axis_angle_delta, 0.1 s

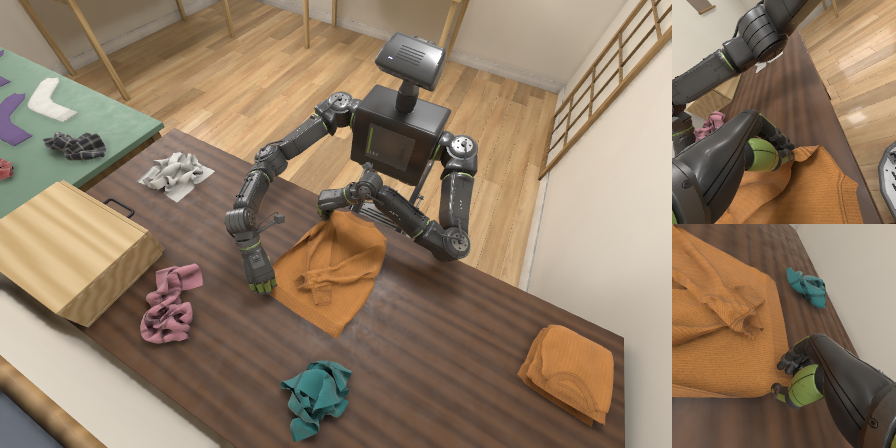R 650 -134 16, 0 0 -100, 58 82 0, 22, tips 16 28 124, 21 65 126, 4 65 125, -13 65 122, -28 67 109. L 355 -89 58, 2 -7 -100, -25 97 -7, 0, tips 16 -42 125, 23 -54 127, 5 -50 126, -13 -47 122, -28 -49 109. Base. Camera 899 188 886, -51 -23 -83, -48 88 5

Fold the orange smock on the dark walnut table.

right position: -0.1 -0.2 -0.5; rotation: -0.73 0.69 0.03 0.6; gripper: 1.5; thumb: -0.1 0.4 0.0; index: 0.0 -0.6 0.0; middle: 0.0 -0.5 0.0; ring: 0.0 -0.5 0.0; little: 0.0 -0.5 0.0
left position: 0.0 0.0 0.0; thumb: 0.5 -4.4 -2.6; index: -0.4 2.8 -1.3; middle: 0.0 1.3 -0.7; ring: 0.0 0.0 0.0; little: 0.0 -0.1 0.0
base: 0.0 0.0 0.0
